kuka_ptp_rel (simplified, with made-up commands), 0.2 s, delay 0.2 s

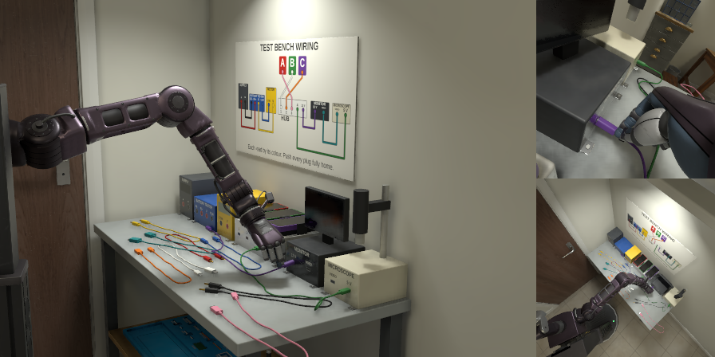R joints 134 65 121 82 -67 22 -22, 51 -696 38, 8 -30 -95, -96 -27 0, 0, tips 8 39 104, 15 38 104, 5 37 59, -8 34 52, -17 33 47. Torso joints 641. Base. Camera -1329 -303 523, 95 -25 -19, -25 -97 0

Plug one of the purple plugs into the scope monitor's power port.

PTP_REL {A1 0.93, A2 1.18, A3 1.14, A4 -2.22, A5 1.62, A6 3.20, A7 -1.67}
GRIP(0.3)
SET_middle({middle_x 0.0, middle_y 0.2, middle_z -1.3})
SET_ring({ring_x 0.1, ring_y -0.1, ring_z -1.2})
SET_little({little_x -0.1, little_y 0.1, little_z -1.2})
SET_base({forward 0.0, left 0.3, turn_left -0.02})
